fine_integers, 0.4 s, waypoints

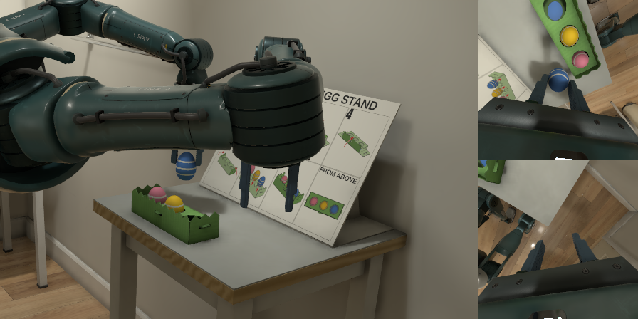R 378 -295 144, 0 0 -100, 72 -69 0, 55. L 472 46 114, -1 1 -100, -72 69 1, 39. Base. Camera -198 -893 421, 63 73 -25, 77 -64 8
37815,-29547,14401,28856,12337,-63,5503,47159,4645,11425,12346,-28879,-181,3883,0,0,0

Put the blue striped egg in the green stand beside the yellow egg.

37804,-29548,14387,28852,12355,-63,5503,41479,-6469,10419,12332,-28852,-154,3398,9,1,0
